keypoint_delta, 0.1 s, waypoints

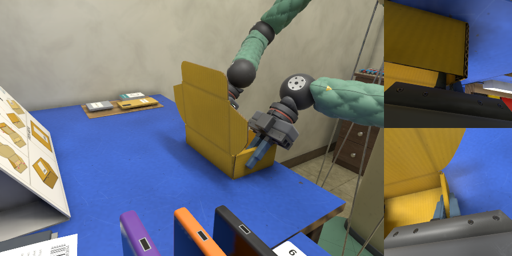R 37 307 699, -57 75 -35, -52 0 85, 8. L 143 309 517, -57 74 -35, 52 0 -85, 9. Base. Camera 1145, 1 40 92, 100 -3 0

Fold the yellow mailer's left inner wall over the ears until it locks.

R500501500495498507504499493 L500495499495502509504502495 B500500500
